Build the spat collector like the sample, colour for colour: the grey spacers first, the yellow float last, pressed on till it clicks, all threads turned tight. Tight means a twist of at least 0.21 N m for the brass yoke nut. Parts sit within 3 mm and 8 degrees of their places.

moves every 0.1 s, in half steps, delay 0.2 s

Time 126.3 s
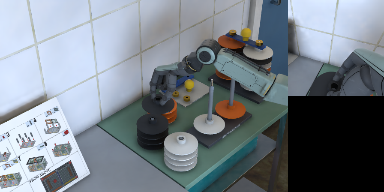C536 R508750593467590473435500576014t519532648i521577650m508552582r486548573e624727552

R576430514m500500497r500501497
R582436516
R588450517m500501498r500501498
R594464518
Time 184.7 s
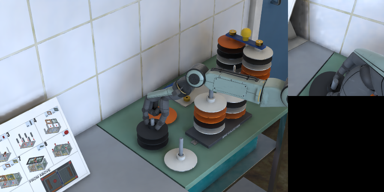C536 R499783591476593471423500563016t519531648i520579650m508553590r487548579e616725556

R500496500t501506499i501493498m500500498r500501498
R500476500t501511497i501490496m500499496r500500496
R500450500t502513497i502489497
R500434500t501513497i502488497m500500496r500500497
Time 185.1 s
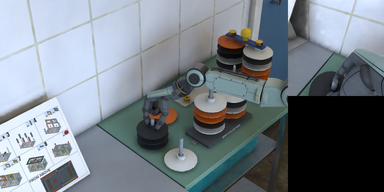C536 R499780591476593471423500563014t520531649i521576650m508553588r487549578e616725555

R502426501m500500496r500500497
R512426507m500500496r500500497
R524428517501500498500m500500496r500501497
R537428528m500500496r500501497
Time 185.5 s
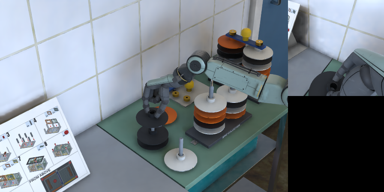C536 R500765592476593471423500564013t520532648i521576650m508552583r487548573e617725556

R551426536
R560428540m500500496r500501497
R565432540
R566438541
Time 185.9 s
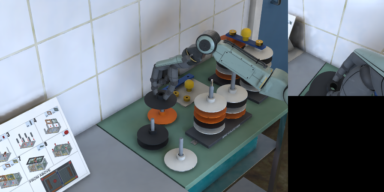C536 R510748599476593472423499564013t520532648i521576650m508552579r487550570e620725557

R569442540m500502498r500501498
R575446539
R577450538
R583456537
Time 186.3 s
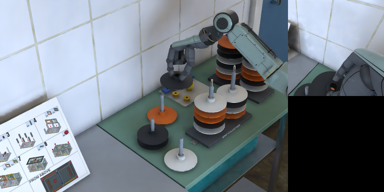C536 R526735608476593472423499564014t520532648i521576650m508554576r486551568e624726560

R588464536
R592474534
R594484530
R596494527
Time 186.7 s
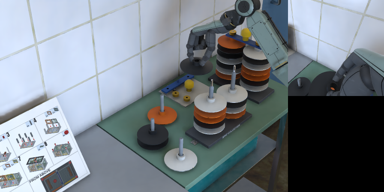C536 R545727615476593472423499564014t520532648i521576650m508554575r486551567e629726562

R597502525
R595512526
R587522523
R565528517
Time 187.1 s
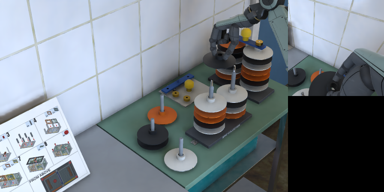C536 R567727621476593472423499564014t520532648i521576650m508554575r486551567e636728560

R540528511
R517518506
R504506500
hold
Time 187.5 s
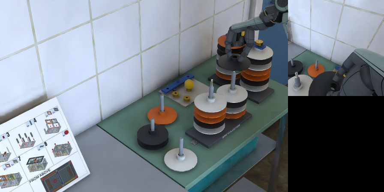C536 R577732623476593471423500563014t520532648i521576650m508554575r486551567e639728557

hold
R501514503
R501528503
R502536501
R502538501
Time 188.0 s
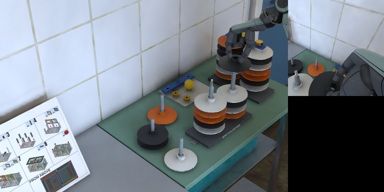C536 R577734624477593471423500563014t520532648i521576650m508554575r486551567e640729555

R500546500
R500556500
R501568498
R501574498
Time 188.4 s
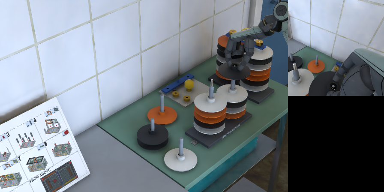C536 R577744624477593471423500563014t520532648i521576650m508554575r486551567e642729550

R500562500
R500542500t501510498i501492498
R500522500t500503499i500497499
R500508500t500499500i500501500
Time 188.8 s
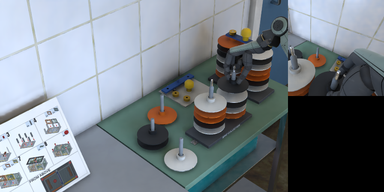C536 R577758624477593471423500563014t520532648i521576650m508554575r486551567e643729546

R500502500
Rt500499500
Rt500499500i500501500
Rt500497500i500503500
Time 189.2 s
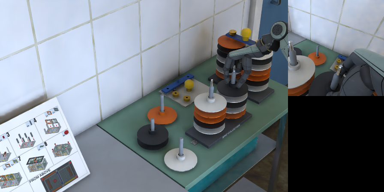C536 R577760624476593471423500563017t520530648i521578650m508554575r486551567e643729545

Rt500493500i499509500m500499504r500499504
Rt500494500i499508500m500498508r500498507
Rt500497500i499505500m500498509r500498509
R500496500t500501500m500499509r500499507
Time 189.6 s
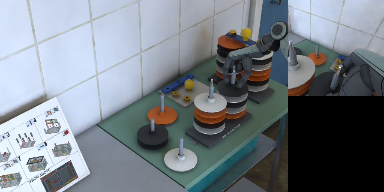C536 R577760624476593471423500563025t520525648i520585650m508553579r487550571e643729545

R500472500m500500506r500499505
R501446498m500500503r500500503
R496420495m500501502r500500502
R489406491
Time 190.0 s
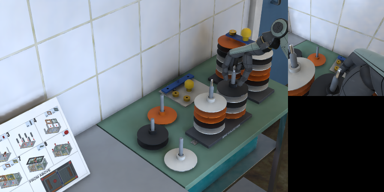C536 R577754623476593471423500564025t520526648i520587650m508552588r487548578e643729547

R479416485
R464434478
R441454470
R420472469500502500500m500500501
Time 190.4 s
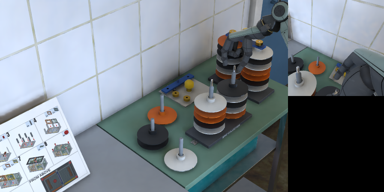C536 R572736620477593472423500564025t520526648i520587650m508553589r487549579e640729553

R407484468
R401490467
R401494467500502500500
R401500467
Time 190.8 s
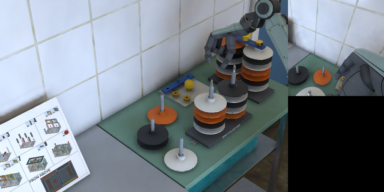C536 R552731613477593472423500564025t520526648i520587650m508553590r487549579e634728556

R400504464502502501500
R401510462
R404520462503504499500
R408532462
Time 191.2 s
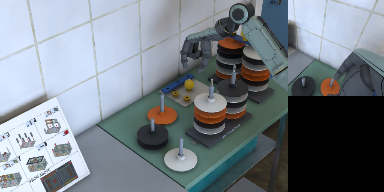C536 R530732605478594473424501565025t520526648i520587650m508553590r487549579e625726558

R413546462502502501500
R421558465503504499500
R435572469
R446584474503502502500
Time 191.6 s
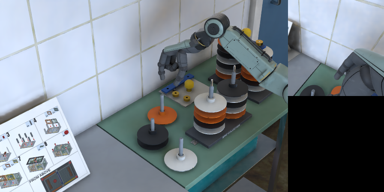C536 R511742597479594475426501567025t520526648i520587650m508553590r487549579e617725557

R459594479504504500500
R470602484
R480604490503502499500
R490602494
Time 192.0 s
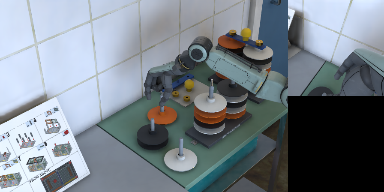C536 R500762591479595477427501568025t520526648i520587650m508553590r487549579e615725554

R495584497502504501500
R501562498
R504532500
R503512502
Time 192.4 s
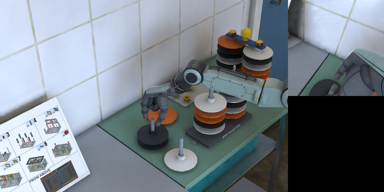C536 R498780590479595478428500570025t520526648i520587650m508553590r487549579e615725554

hold
hold
hold
hold
R502516501
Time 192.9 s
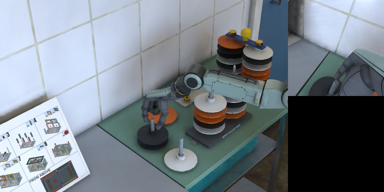C536 R499781591479595478428500570025t520526648i520587650m508553590r487549579e616725554

R501532503t500501500i500498500
R499534502t500504500i500495500
R500528500i500495500
R501518498t500504500i501494500
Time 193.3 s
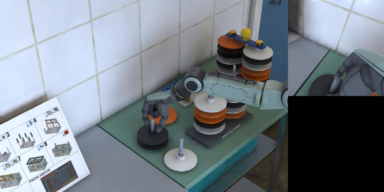C536 R499786591479595478428500570023t520527648i520585650m508553590r487549579e615725554

R500508500t500503500i501494500
Rt500503500i501494500
Rt499503500i500494500
Rt500502500i500496499m500500499
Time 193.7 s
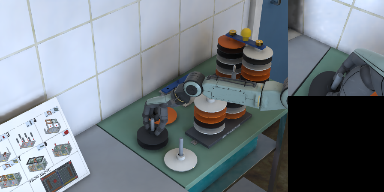C536 R499789591479595478428500570016t520530649i521579650m508553590r487549579e615724554

Rt500507498i501492497m500500497r500500498
R501496498t501513497i502489496m500499496r500500496
R501474498m500500496
R500448500t501513497i502489497m500500496r500500496
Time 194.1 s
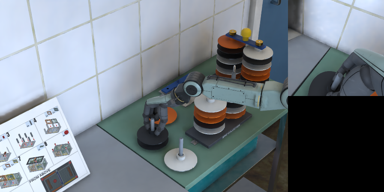C536 R499789591479595478429500570015t520531648i521576650m508553587r487549578e615724554

R499428502m500500496r500500497
R500418500m500500496r500500497
R502422501m500500496r500501497
R505432503
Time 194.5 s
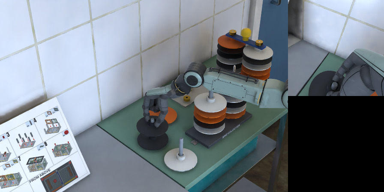C536 R499774591478595479429499570014t520531648i521577650m508553582r487549573e616725553

R520430510m500500496r500501497
R534424517
R549420519499500497500m500501497r500501497
R557418521
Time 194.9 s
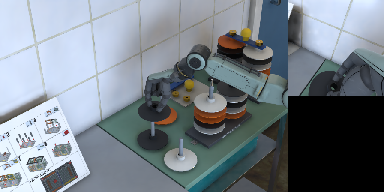C536 R503758593478595479429499570014t520531648i521577650m508553578r487550570e617725554

R563418520
R566422519
R572428516
R580436514
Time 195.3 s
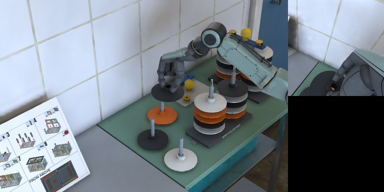C536 R517740597479595479429500570014t520532648i521577650m508554576r487551568e621726555

R589448513
R594462511
R598484509
R593504506
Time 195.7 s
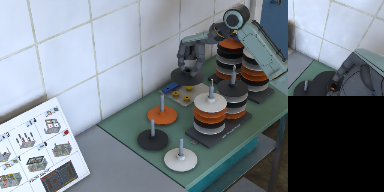C536 R536728600479595479429500570014t520532648i521577650m508554576r487551568e628727554

R572520502i501489497m500500499r500501499
R547528501
R521520501500498500500
hold
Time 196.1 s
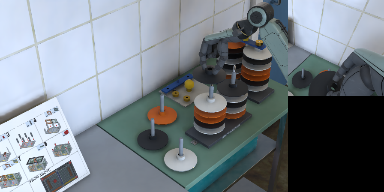C536 R552731601479595479429500570014t520532648i521577650m508554576r486551567e639729548

R500502500
hold
R502502501
R502512501
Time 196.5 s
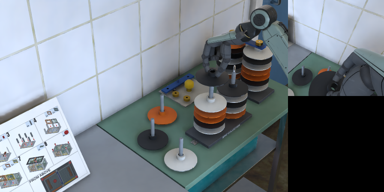C536 R553732601479595479428500570014t520532648i521577650m508554575r486552567e640729547

R501524498
R501530498
R500532500
R500536500
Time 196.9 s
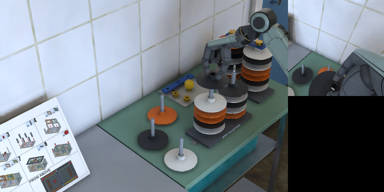C536 R553736601479595479428500569014t520532648i521577650m508554575r486552567e642729545

R500540500
R500548500
R500554500
R500546500
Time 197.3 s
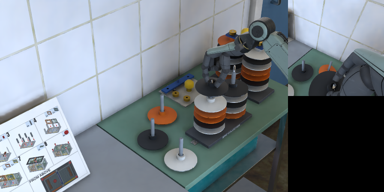C536 R553746601479595478428500569014t520532648i521577650m508554575r486552567e646729541

R501532498t501509498i501492498
R501518498t500503499i500497499
R500508500t500499500i500501500
hold
